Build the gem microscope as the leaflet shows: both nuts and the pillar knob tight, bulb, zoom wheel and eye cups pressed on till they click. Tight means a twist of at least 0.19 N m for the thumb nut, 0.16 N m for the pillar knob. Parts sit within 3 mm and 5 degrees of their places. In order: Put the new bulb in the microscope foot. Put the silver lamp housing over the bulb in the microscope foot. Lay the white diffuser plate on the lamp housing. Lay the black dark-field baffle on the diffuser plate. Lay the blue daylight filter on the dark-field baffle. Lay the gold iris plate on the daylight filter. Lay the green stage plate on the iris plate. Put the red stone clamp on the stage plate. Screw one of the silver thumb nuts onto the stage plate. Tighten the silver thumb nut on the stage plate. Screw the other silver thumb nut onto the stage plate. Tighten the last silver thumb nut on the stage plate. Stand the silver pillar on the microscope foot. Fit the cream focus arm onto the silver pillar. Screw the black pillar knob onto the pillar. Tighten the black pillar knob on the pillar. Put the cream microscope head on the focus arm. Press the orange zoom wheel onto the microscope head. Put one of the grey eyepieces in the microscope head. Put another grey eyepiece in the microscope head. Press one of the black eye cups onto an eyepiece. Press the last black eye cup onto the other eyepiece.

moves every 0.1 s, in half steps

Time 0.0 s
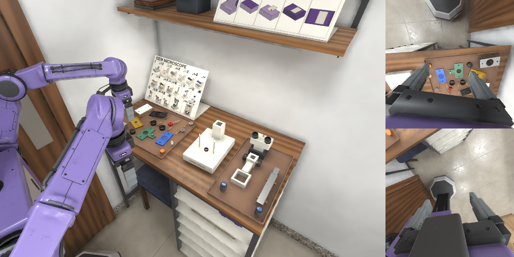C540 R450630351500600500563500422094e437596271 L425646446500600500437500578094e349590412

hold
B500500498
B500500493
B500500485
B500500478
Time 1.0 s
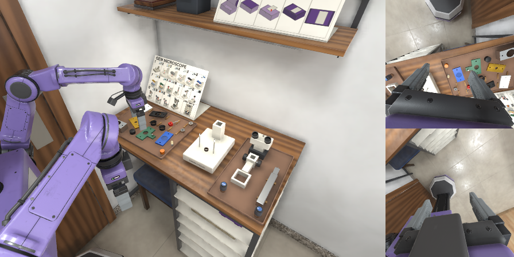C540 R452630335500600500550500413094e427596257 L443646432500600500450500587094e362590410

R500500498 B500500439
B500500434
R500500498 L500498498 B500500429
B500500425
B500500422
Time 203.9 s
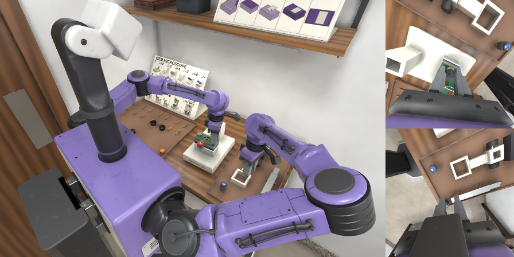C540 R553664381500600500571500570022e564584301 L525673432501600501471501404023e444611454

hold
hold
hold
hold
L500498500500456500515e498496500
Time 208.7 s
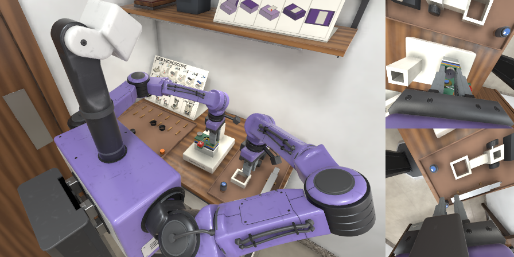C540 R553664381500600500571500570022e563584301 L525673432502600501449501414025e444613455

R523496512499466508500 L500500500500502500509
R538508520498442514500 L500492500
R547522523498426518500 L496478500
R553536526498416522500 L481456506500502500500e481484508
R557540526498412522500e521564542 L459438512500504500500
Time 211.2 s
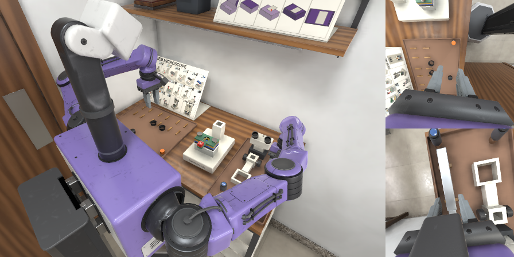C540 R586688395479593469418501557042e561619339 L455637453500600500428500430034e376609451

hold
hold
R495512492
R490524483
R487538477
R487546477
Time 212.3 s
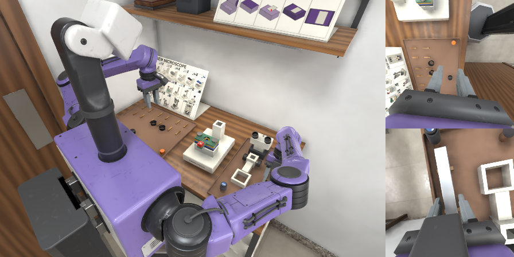C540 R583698390479593469418501557042e563622333 L455637453500600500428500430034e376609451

hold
hold
R500500500502500500460
R500500500502500500460
R500500500500500500472
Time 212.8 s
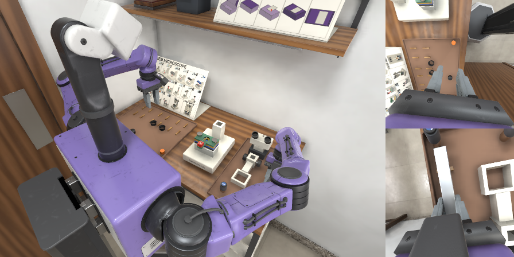C540 R583698390479593469418500557028e564622333 L455637453500600500428500430034e376609451

hold
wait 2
R500498500
R500490500
R500480500e503496492
R500462500
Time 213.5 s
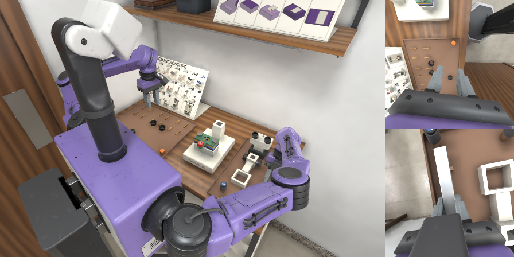C540 R583698390479593469418501557028e564622333 L455637453500600500428500430034e376609451

R500448498
R500444498
R500450500
R500464500
R498474500
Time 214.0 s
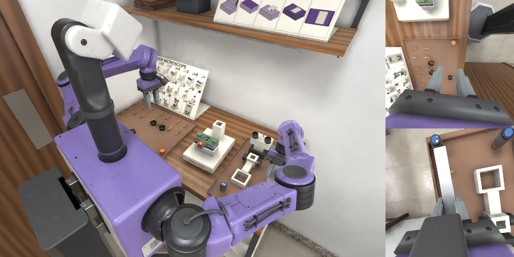C540 R583689390479593469418500557028e565617331 L455637453500600500428500430034e376609451

hold
hold
hold
R500496500
hold
hold
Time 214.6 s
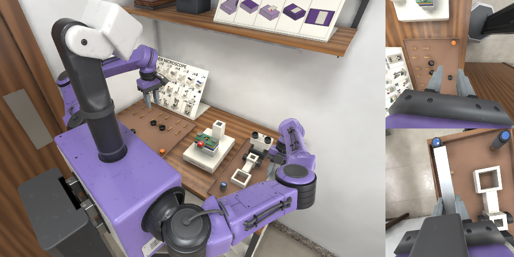C540 R583687390479593469418501557028e565616331 L455637453500600500428500430034e376609451

R498472502
R495446507504500498500
R481418528513500491500
R465406550526498483500
R450406574536498476500e505448469
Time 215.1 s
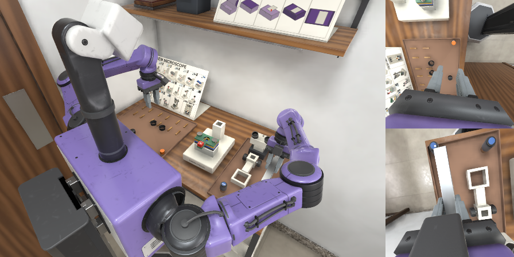C540 R580676395485596477418500557028e566610328 L456637453500600500429500430034e376609451

R439414587543498471500e505460471
R434424596547500469500
R434428600549500469500
R434432600549498469500
R432434600551498468500
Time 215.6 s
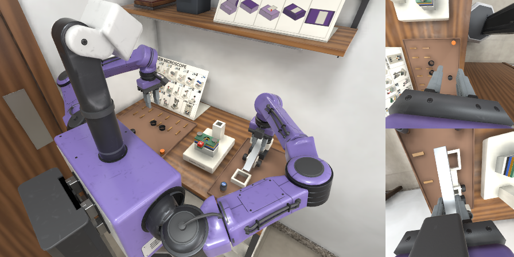C540 R568661414506599509417500556028e566603325 L455637453500600500429500430034e376609451

R432436600551498466500e489476513
R432440600551498466500e486480522
R432442600551498466500e483482530
R430444600551498466500e480482536
R430446598551498466500
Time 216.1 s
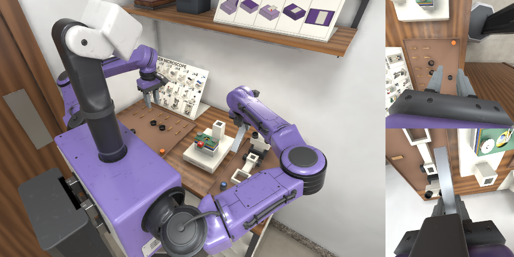C540 R556651432526588539417500556028e563598329 L455637453500600500428500430034e376609451

R430448598551498466500
R430452596551498466500e464486558
R430454596549498467500e461496565
R430458596549498467500e455502569
R432462592549498467500e451508572
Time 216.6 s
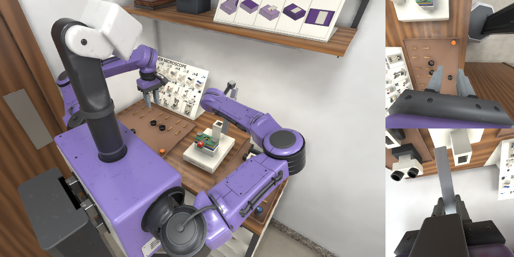C540 R541642453544559567417500555028e556596341 L455637453500600500428500430034e376609451

R438474579543498471500e453512565
R450486562534498478500e461518552
R468498538523498485500
R486506520 L500498498
hold
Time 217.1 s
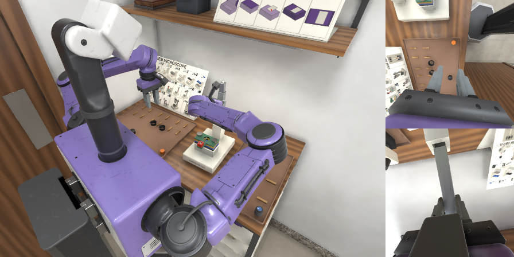C540 R533640463549541577416500554028e549599350 L455637453500600500428500430034e376609451

R500506500
R500502498
hold
R498498500502502498500
hold
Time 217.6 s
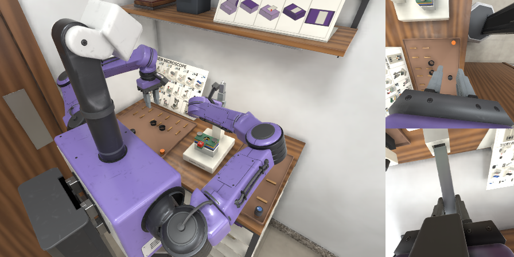C540 R533641463550540577416500554028e548599351 L455637453500600500428500430034e376609451

hold
R500498498502500500500
hold
hold
R501498494
R501500492502502498500
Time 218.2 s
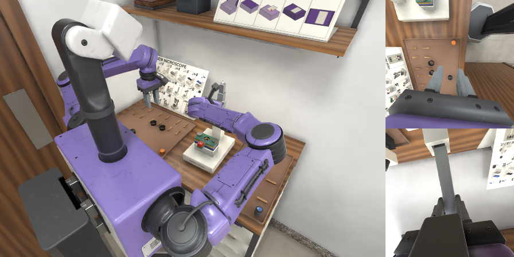C540 R533641463550539577416500554028e548599351 L455637453500600500428500430034e376609451

R501502492
R499506494
R500510496
R500516498
R500524498
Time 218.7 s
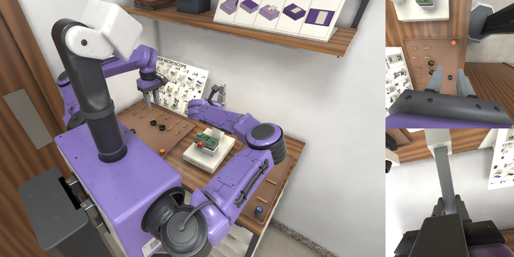C540 R533642462551538577417500555028e548600351 L455637453500600500428500430034e376609451

R500540498e503524506
R500556500
R502572504
R503584506
R505504508500500500500e500500500
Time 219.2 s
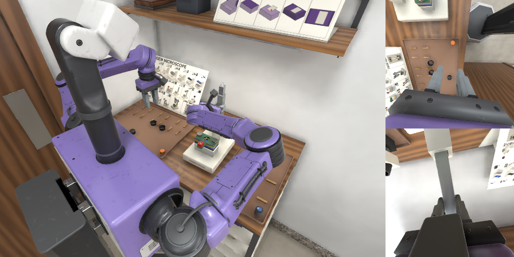C540 R533646461553534578417500556027e548603352 L455637452500600501429501430034e376609451

hold
hold
hold
hold
hold
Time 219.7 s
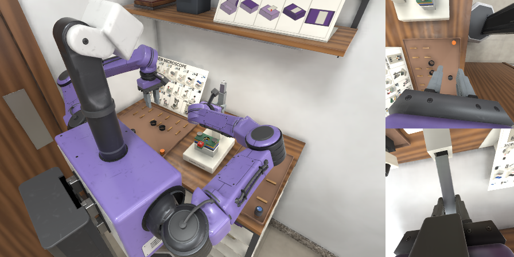C540 R534645462552535578417500555028e549602351 L455637453500600500428500430034e376609451

hold
hold
hold
hold
hold
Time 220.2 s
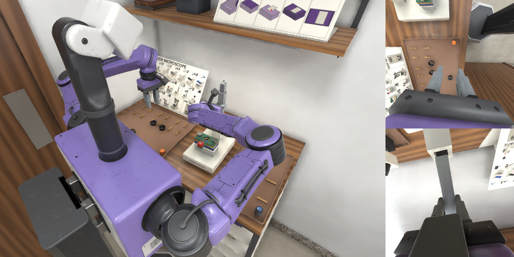C540 R534645462552535578417500555028e549602351 L455637453500600500428500430034e376609451

hold
hold
hold
R500496498
hold
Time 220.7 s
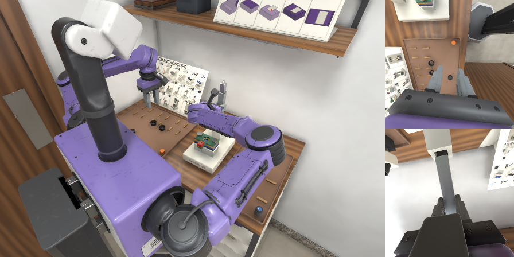C540 R534645462552535578417500555028e549602351 L455637453500600500428500430034e376609451

hold
hold
hold
hold
R498498502500482500500
R498496504500466500500
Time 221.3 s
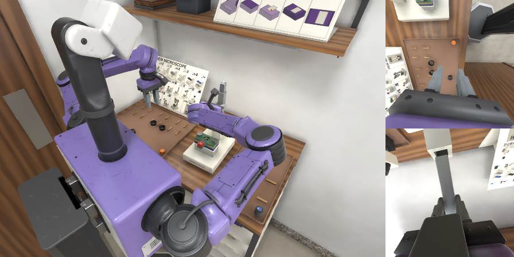C540 R534645462551535579416500554028e549602351 L455637453500600500429500430034e376609451

R501496506500450500500
R498494504502442500500e546492441
R498496502502436498500
R496494502502434498500
R496494502500434498500e533500448
